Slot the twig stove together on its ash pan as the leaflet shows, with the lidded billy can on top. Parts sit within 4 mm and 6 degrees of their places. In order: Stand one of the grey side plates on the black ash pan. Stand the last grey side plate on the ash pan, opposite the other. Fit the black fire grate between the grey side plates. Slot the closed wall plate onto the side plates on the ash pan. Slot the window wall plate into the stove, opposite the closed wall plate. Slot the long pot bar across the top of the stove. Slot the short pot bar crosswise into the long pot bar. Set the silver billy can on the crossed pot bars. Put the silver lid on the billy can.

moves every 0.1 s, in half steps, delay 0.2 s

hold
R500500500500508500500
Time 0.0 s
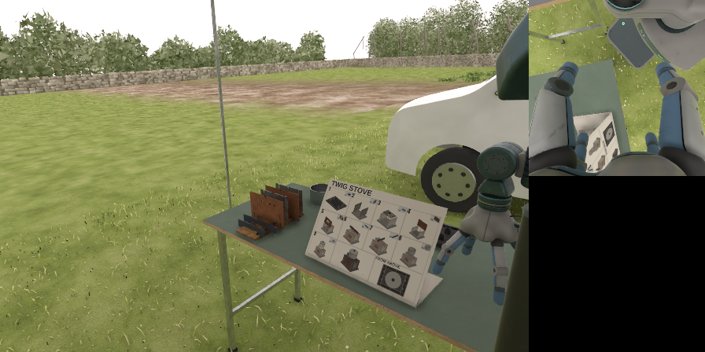C519 R618619417500600500402500519161t500407658i593500658m500593658r407500658e653562355

R500500500500524500500
R500500500500534500500
R500500500500534500500
R500500500500526500500
hold
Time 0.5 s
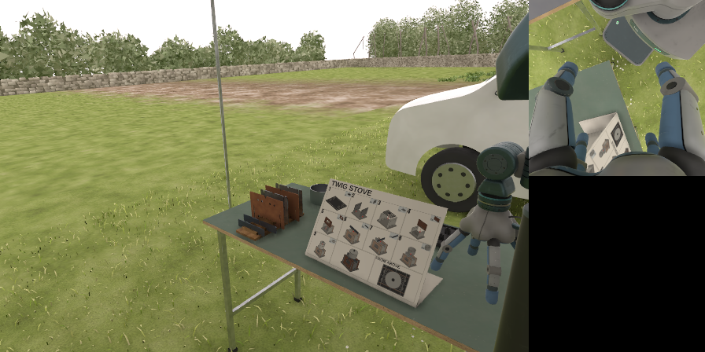C519 R618619418500600500407500536161t500407658i593500658m500593658r407500658e653562355

hold
hold
R500496500
R500484500e502482501
R500470500e502466501
R500456500e500458500
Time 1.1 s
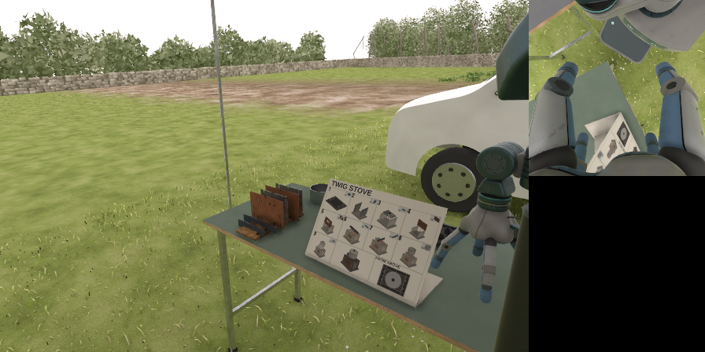C519 R618618418500600500410500543161t500407658i593500658m500593658r407500658e653562355

R500448500e500456500
R500446500e502454501
R500448500e502454501
R500452500e500454500
R500454500e500454500
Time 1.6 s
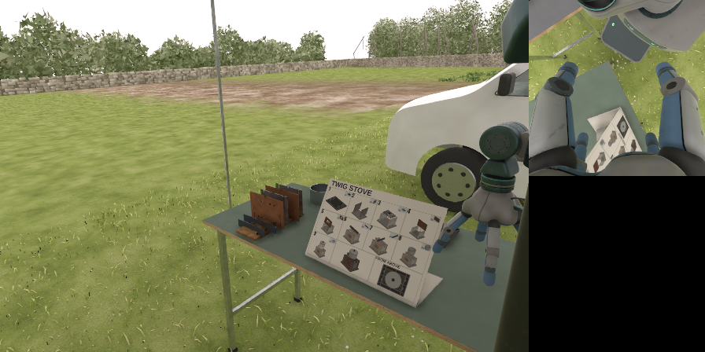C519 R618607417500600500410500543161t500407658i593500658m500593658r407500658e653552355

R500454500e500454500
R500454500e499454502
R500454500e499454502
R500458500e498454499
R500470500e498456499
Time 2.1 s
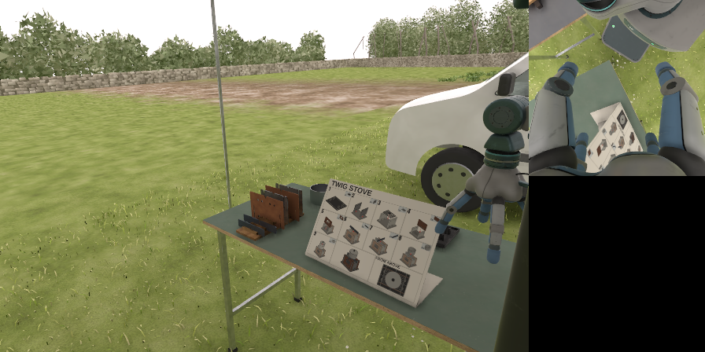C519 R618594418500600500410500543161t500407658i593500658m500593658r407500658e653539355

R500484500e498474499
hold
R500500500
hold
hold
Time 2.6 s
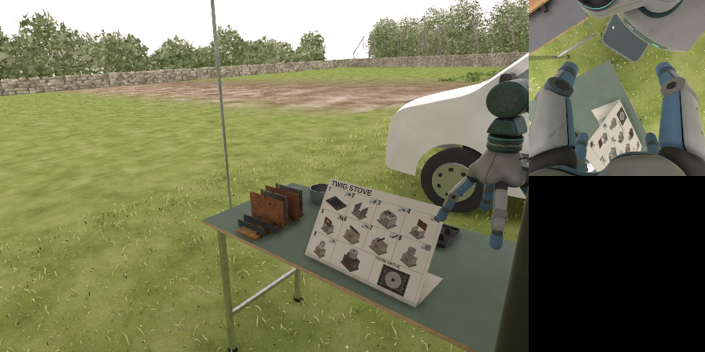C519 R618588417500600500410500543161t500407658i593500658m500593658r407500658e653531355

R500500500500524500500t500508500i492500500m500492500r508500500
R500500500500546500500t500512500i488500500m500488500r512500500
R500500500500556500500t500511500i489500500m500489500r511500500
R500500500500556500500t500511499i490500499m500490499r510500499
R500498500500556500500t500511500i489500500m500489500r511500500e503494499
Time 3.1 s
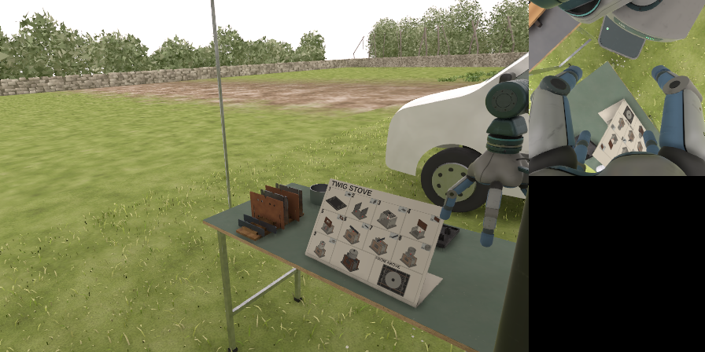C519 R618588418500600500421500562149t500417658i584500658m500584658r416500658e653531355

R500498500500556500500t500511500i489500500m500489500r511500500
R500500500500556500500t500512500i489500500m500489500r511500500
R500500500500556500500t500511500i489500500m500489500r511500500
R500500500500556500500t500511500i489500500m500489500r511500500
R500500500500552500500t500512500i489500500m500489500r511500500
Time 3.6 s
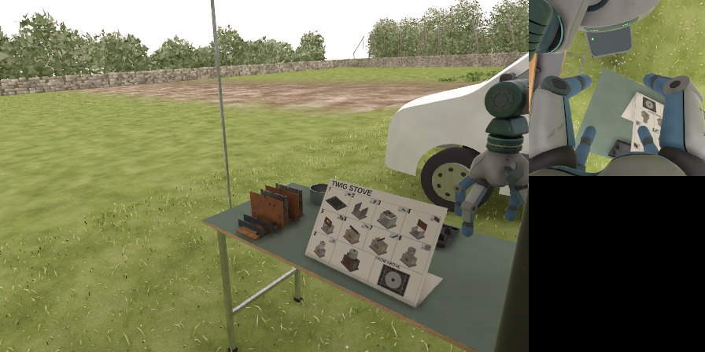C519 R618588418500600500463500593115t500435658i568500658m500568658r432500658e654531356

R500500500500532500500t500512500i489500500m500489500r511500500
R500500500500512500500t500512500i488500500m500488500r512500500
Rt500512500i488500500m500488500r512500500
Rt500512500i488500500m500488500r512500500
Rt500513500i487500500m500487500r513500500
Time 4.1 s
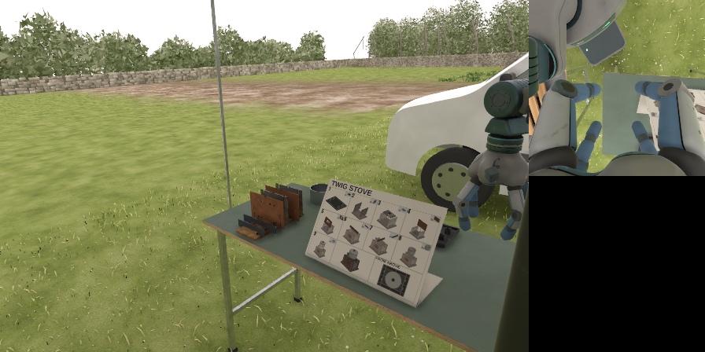C519 R618588417500600500493500600079t500453658i551500658m500551658r449500658e655531356

Rt500513500i487500500m500487500r513500500 B500500501
Rt500513500i487500500m500487500r513500500 B499500507
Rt500506500i487500500m500487500r513500500 B497500516
Rt500503499i491500499m500491499r509500499 B496500527
R498500499t500507497i491500496m500491496r509500496 B494500537
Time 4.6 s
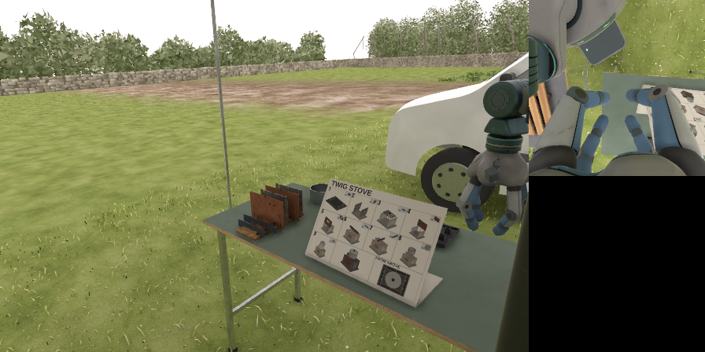C519 R617588417500600500492500600040t500474658i532500658m500532658r468500658e654531356

Rt500503500i497500500m500497500r503500500 B493500545
R498500499t500505498i491500496m500491496r509500496 B491500553
Rt500511494i479500490m500479490r521500490 B490499559
Rt500501500i499500500m500499500r501500500 B489499566
R498500499t500503499i496500498m500496498r504500498 B489499570
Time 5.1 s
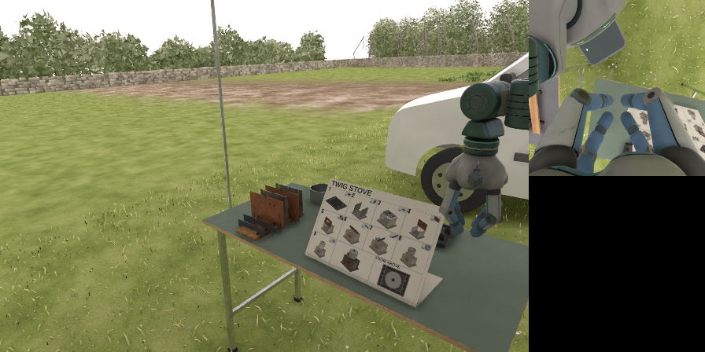C519 R602588413500600500476500597021t500480656i520500655m500520655r480500655e650531359

Rt500492504i511500506m500511506r489500506 B488499574
Rt500494503 B487499578
Rm500507504 B487499580
B487499581
B487499580
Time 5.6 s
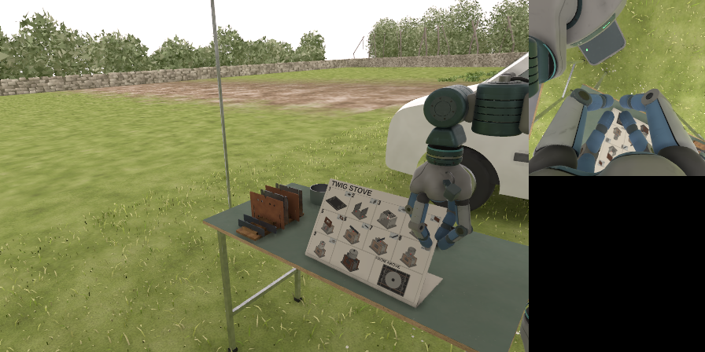C519 R579588401500600500450500586024t500478657i521500657m500521657r479500657e640531362

R500500500 B487499579
B487499576
B488499572
B489499567
B490499561
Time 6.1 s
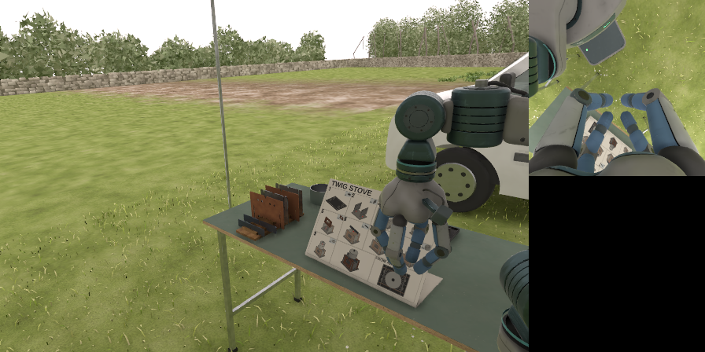C519 R559588382500600500427500568026t500477657i523500657m500522657r477500657e628531363

B491499554
B492499546
B494499538
B495499529
R501500503 B497500520
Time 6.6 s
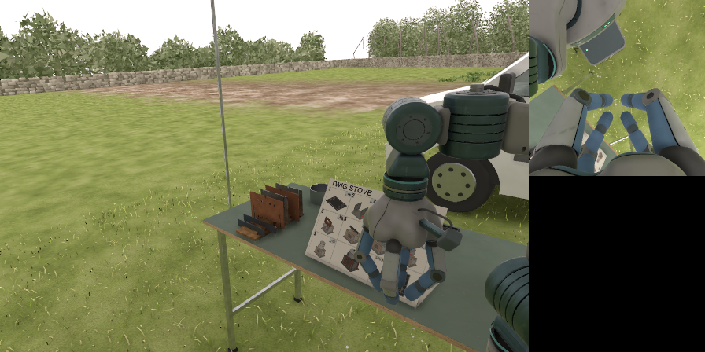C519 R548588365500600500414500551026t500477657i523500657m500522657r477500657e620531361

B498500511
B501500503
B503500500
B507500499
B510500500
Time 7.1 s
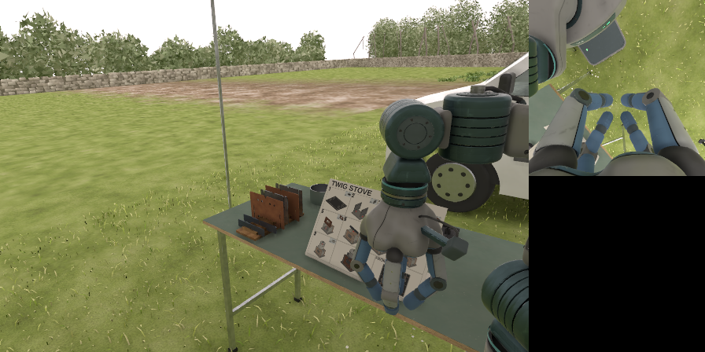C519 R546588361500600500411500546026t500477657i523500657m500522657r477500657e618531360

B514500500
B518500500
B521500500
B524500500
B527500500
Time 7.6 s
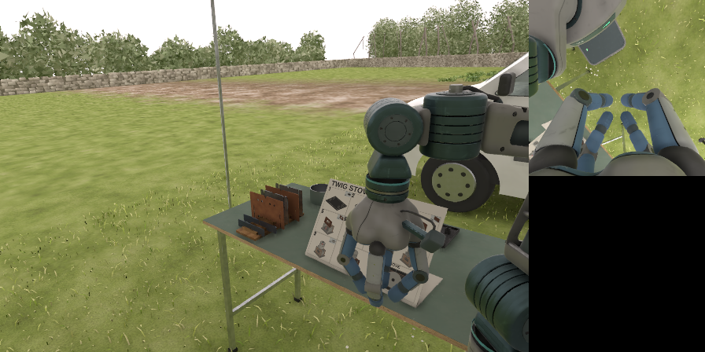C519 R541588366500600500412500547026t500477657i523500657m500522657r477500657e613531364

B531500500
B534500499
B537500499
B540500499
B544500498
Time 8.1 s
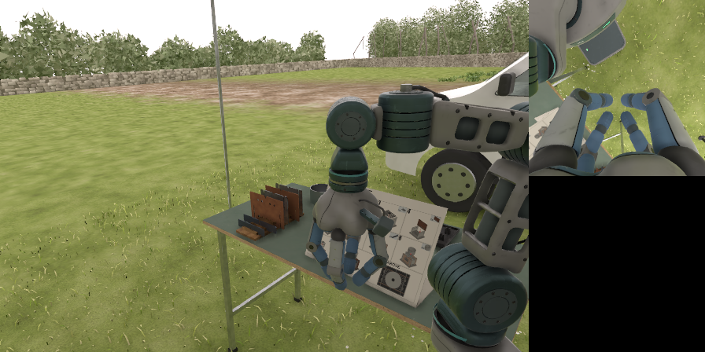C519 R529588378500600500412500547026t500477657i523500657m500522657r477500657e602531375

B547500498
B549500498
B551500498
B554499497
B557499497
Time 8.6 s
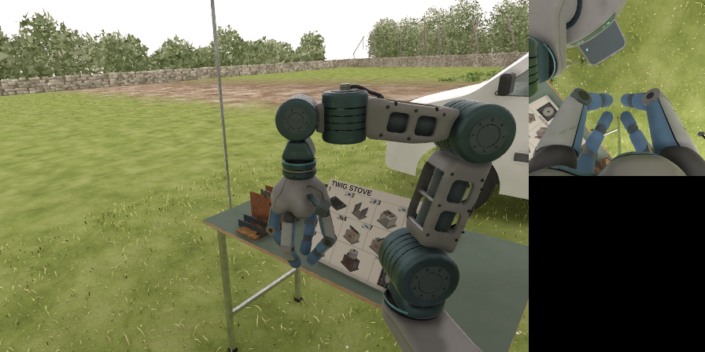C519 R511588395500600500412500548026t500477657i523500657m500522657r477500657e585531391

B559500498
B561500500
B563500498
B565500497
B567499497
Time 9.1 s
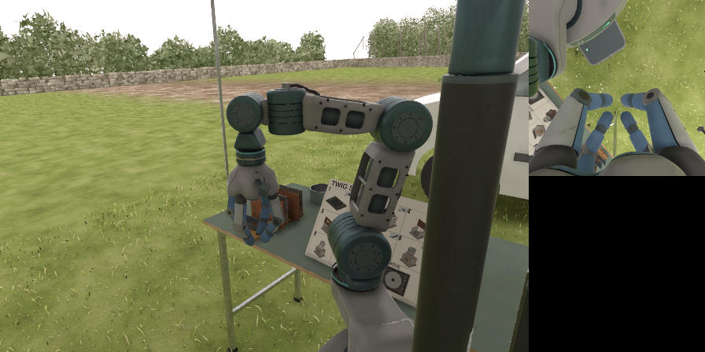C519 R489588418500600500413500548026t500477657i523500657m500522657r477500657e563531413

B568499496
B570500498
B571500499
R500500500 B573500497
B574499496
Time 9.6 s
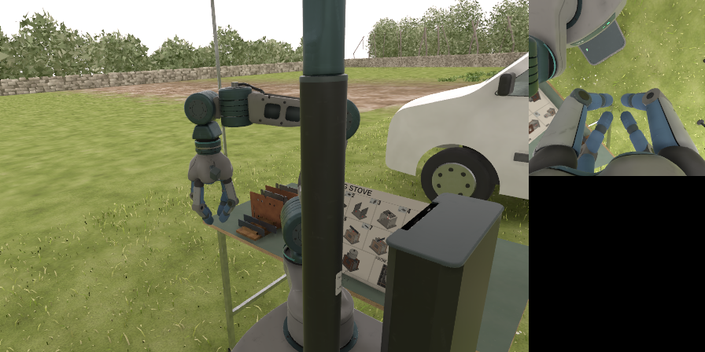C519 R463588445500600500413500549026t500477657i523500657m500522657r477500657e537531439

B574500497
B575500498
B576500498
R499500502 B576499496
B576499496
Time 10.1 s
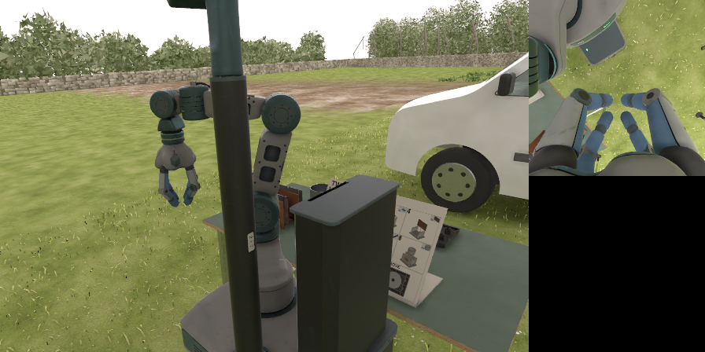C519 R435588475500600500414500550026t500477657i523500657m500522657r477500657e509531467

B576500497
B576500499
B575500497
B575500496
B574500496
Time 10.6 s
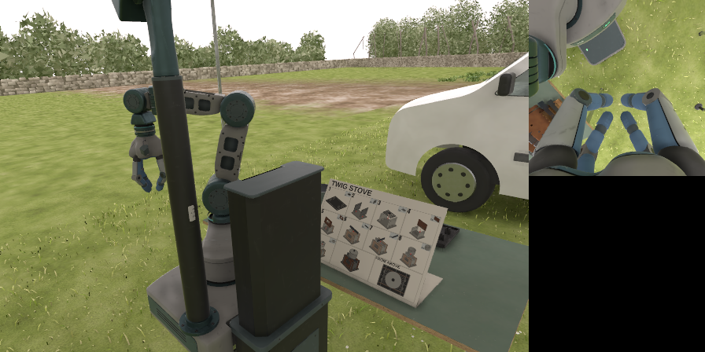C519 R406588506500600500414500551026t500477657i523500657m500522657r477500657e480531497

B574499496
B573499496
B572500498
B570500499
B569500498
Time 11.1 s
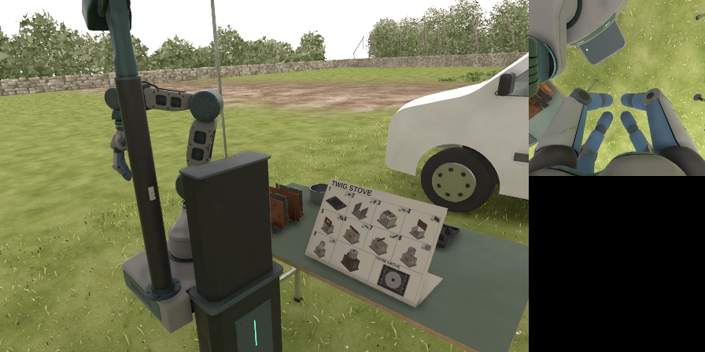C519 R379588536500600500415500553026t500477657i523500657m500522657r477500657e453531526

B567500497
B566500497
B564500497
B562500497
B559500497
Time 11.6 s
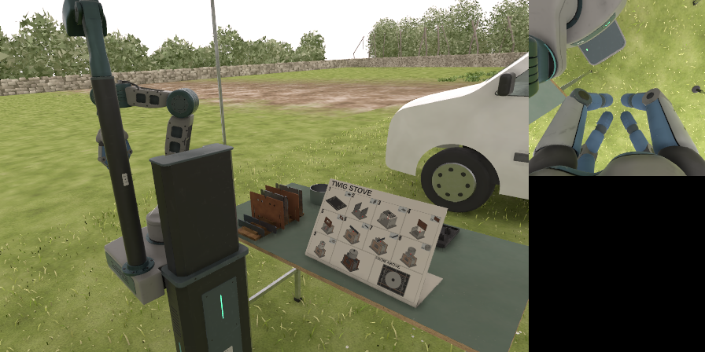C519 R354588564500600500416500554026t500477657i523500657m500522657r477500657e428531554

B557500497
B555500497
B552500497
B549500497
B547500498
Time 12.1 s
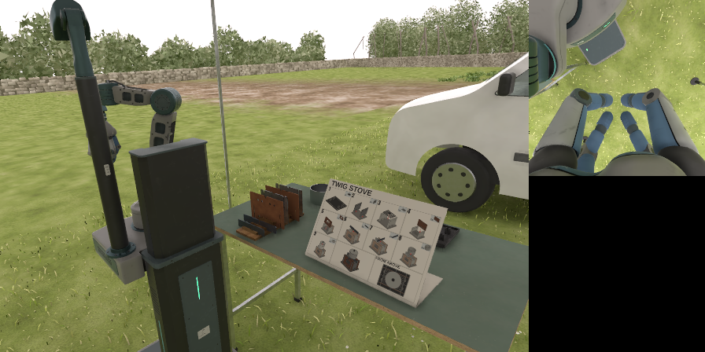C519 R334588588500600500416500554026t500477657i523500657m500522657r477500657e406531578

B544500498
B541500498
B538500498
B535500499
B532500499
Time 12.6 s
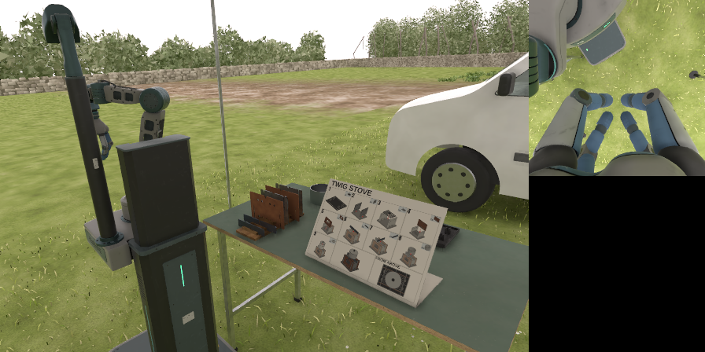C519 R318588606500600500416500555026t500477657i523500657m500522657r477500657e390531596

B529500499
B525500499
B522500499
B518500499
B515500499
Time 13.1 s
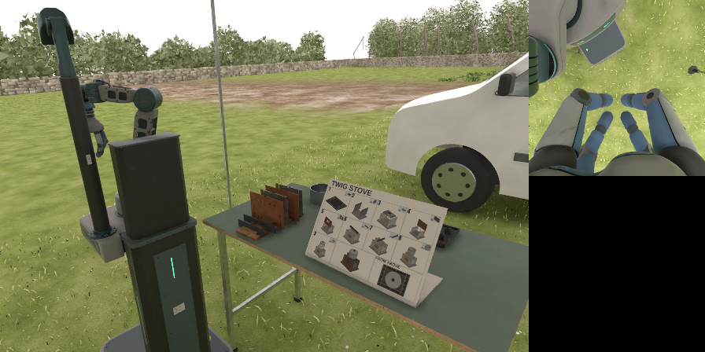C519 R308588619500600500417500555026t500477657i523500657m500522657r477500657e379531609

B511500499
B508500499
hold
hold
hold
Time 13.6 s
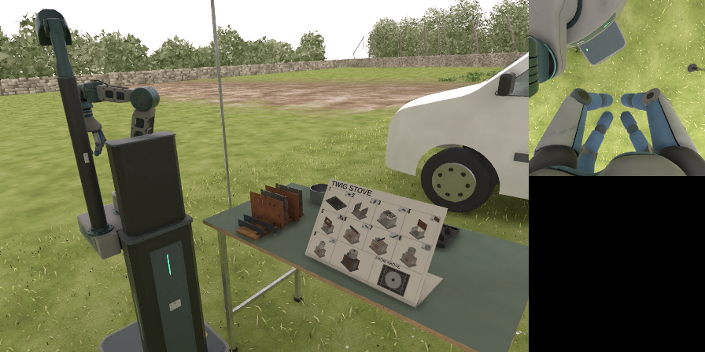C519 R303588624500600500417500556026t500477657i523500657m500522657r477500657e374531615

hold
hold
B501500499
B503500498
B506500495
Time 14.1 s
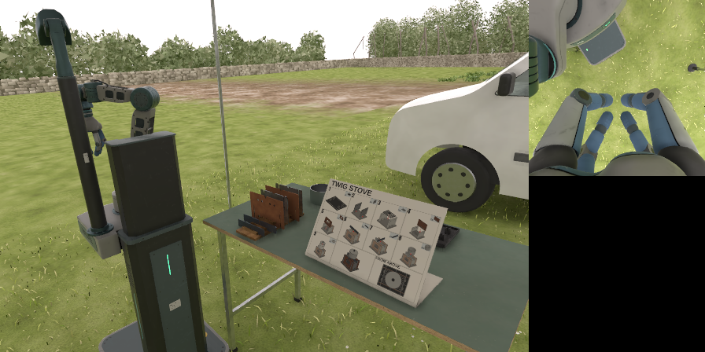C519 R303588624500600500417500556026t500477657i523500657m500522657r477500657e374531615

B510500491
B515500487
B518500484
B521500482
B525499479
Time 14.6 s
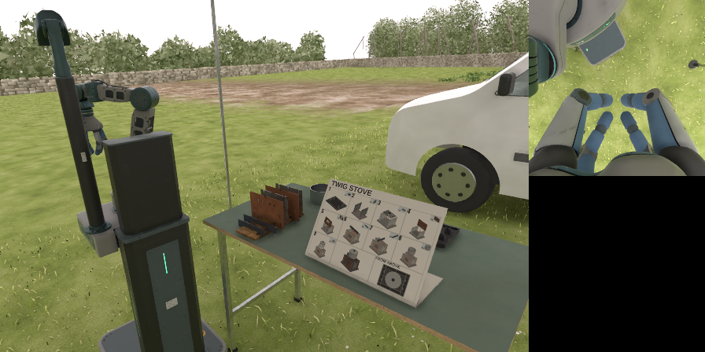C519 R302588630500600500419500558026t500477657i523500657m500522657r477500657e373531618

B529499475
B532499473
B535499472
B538499469
B542499465
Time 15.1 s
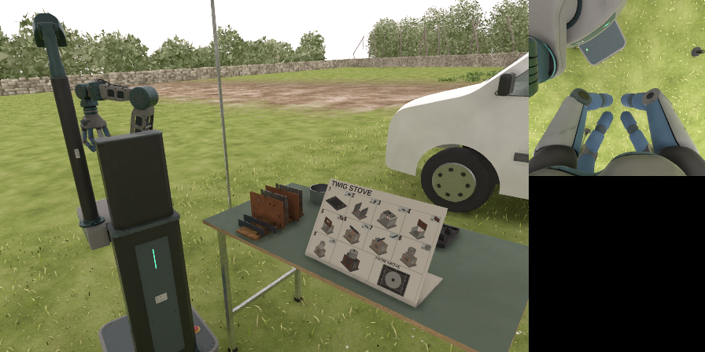C519 R299588647500600500424500565026t500477657i523500657m500522657r477500657e368531628

B545498462
B548498459
R502500501 B550498458
B553498456
B556497453
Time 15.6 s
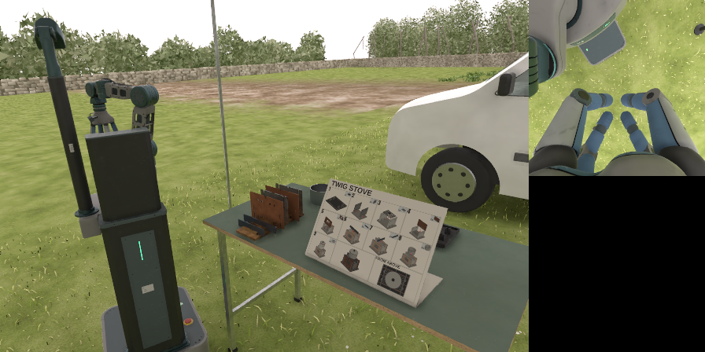C519 R297588675500600500434500575026t500477657i523500657m500522657r477500657e363531646

B559497451
B561497450
B562497449
B564497446
B567496444
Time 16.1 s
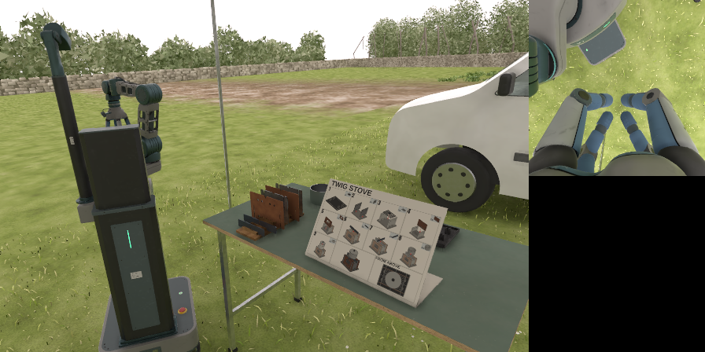C519 R300588712500600500449500586026t500477657i523500657m500522657r477500657e360531671

B569496442
B570496442
B571496442
B572495440
R502500501 B573495439
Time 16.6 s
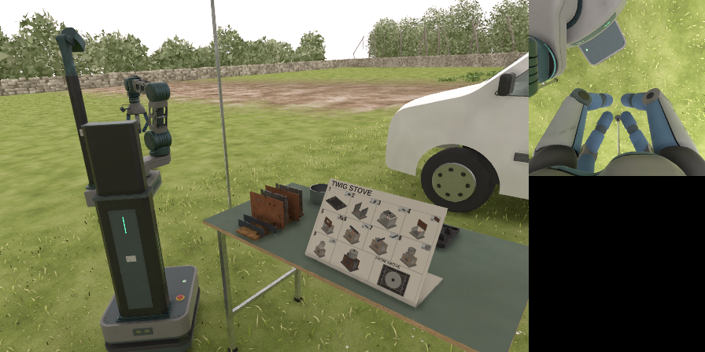C519 R313588754500600500470500595026t500477657i523500657m500522657r477500657e362531700

B574495439
B575495439
B575495438
B575495438
B575495438
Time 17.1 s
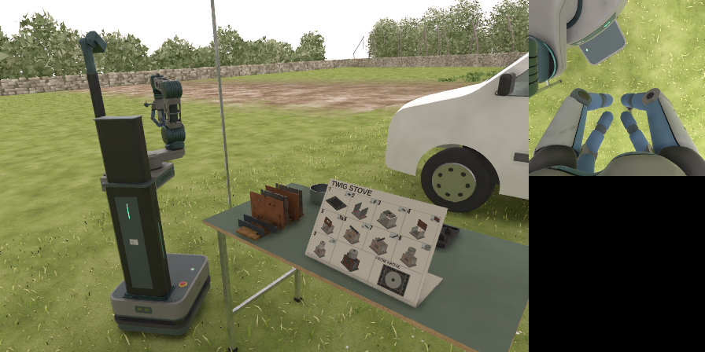C519 R338588795500600500493500600026t500477657i523500657m500522657r477500657e372531730

B576495438
B575495439
B575495439
B574495440
B573495441
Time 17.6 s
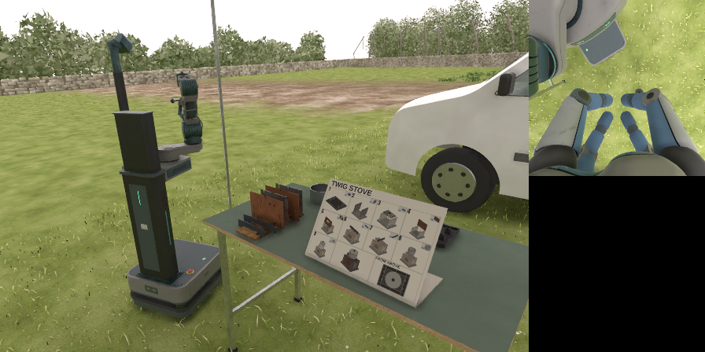C519 R372588830500600500518500598026t500477657i523500657m500522657r477500657e389531759

B572496443
B571496444
B570496444
B568496445
B566497448
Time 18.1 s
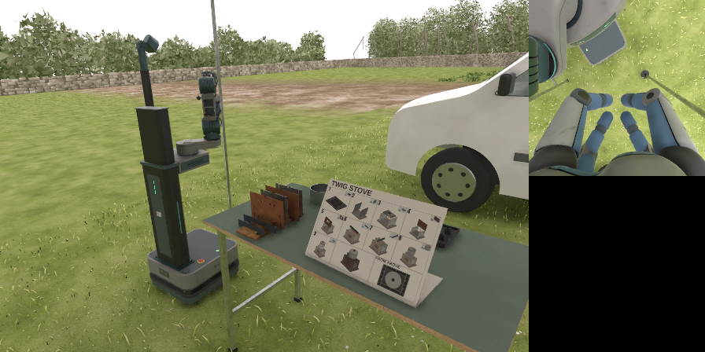C519 R412588854500600500541500591026t500477657i523500657m500522657r477500657e412531781

B564497450
B563497450
B561497451
B558497454
B555498456
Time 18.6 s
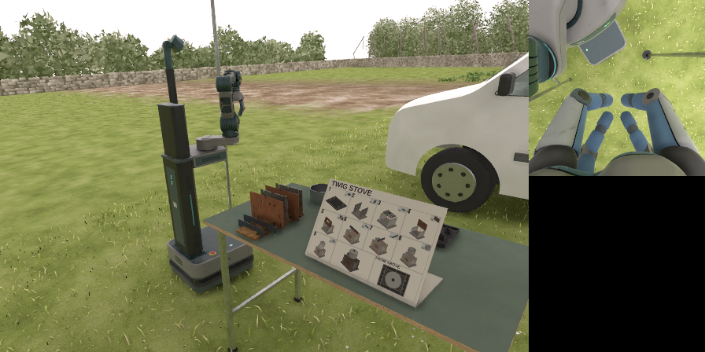C519 R451588868500600500559500581026t500477657i523500657m500522657r477500657e437531796

B553498459
B551498460
B548498461
B545499464
B542499468
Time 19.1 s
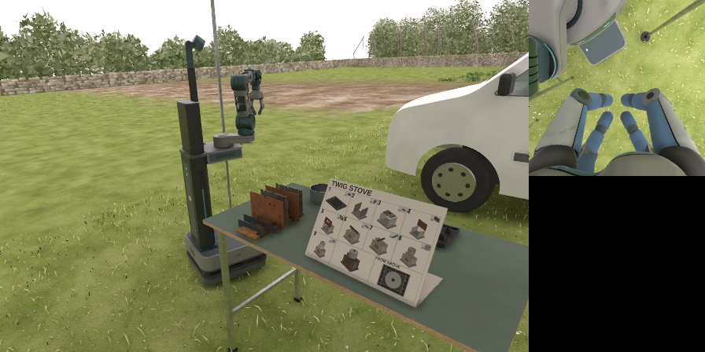C519 R486588872500600500572500569026t500477657i523500657m500522657r477500657e459531805

B539499470
B535499471
B532499474
B529499477
B525500481
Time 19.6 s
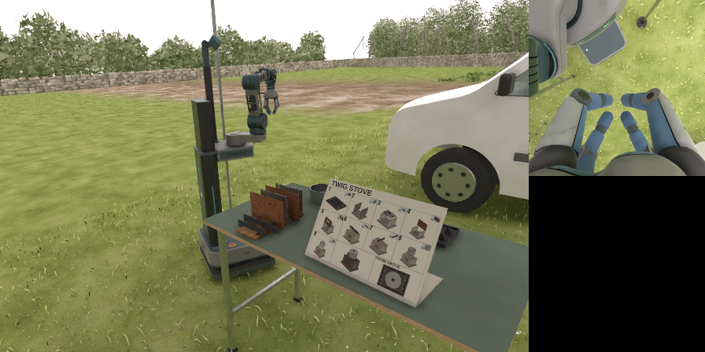C519 R511588872500600500580500560026t500477657i523500657m500522657r477500657e477531808

B522500484
R497498501 B518500486
R499500502 B515500487
B511500490
B507500492
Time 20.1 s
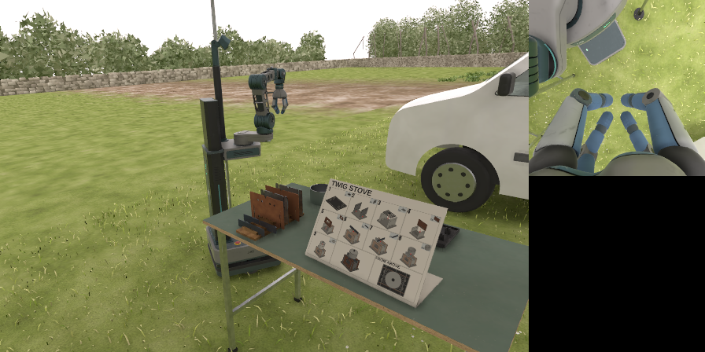C519 R525588871500600500584500554026t500477657i523500657m500522657r477500657e488531809

hold
B502500496
B506500492
B511500487
B516500482
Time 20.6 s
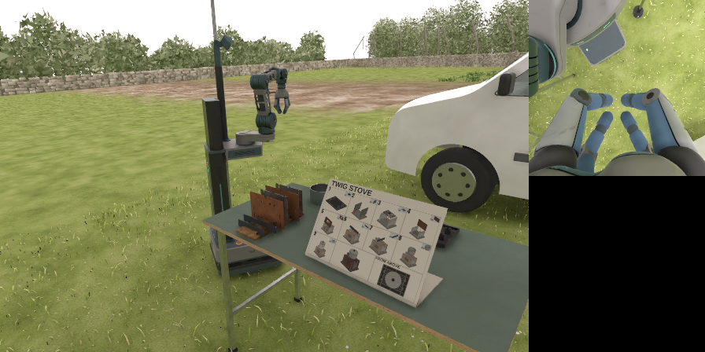C519 R528588870500600500585500553026t500477657i523500657m500522657r477500657e491531810

B521500478
B527499473
R503500499 B532499469
B536499465
B540499460
